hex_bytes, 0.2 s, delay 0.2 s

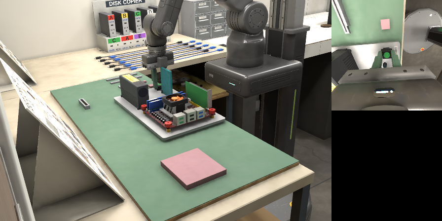R -49 437 1228, 0 100 0, 87 0 49, 25. Base. Camera 483, -2 41 91, 100 6 0

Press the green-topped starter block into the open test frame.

8008007F380B8017FDA3D800800800
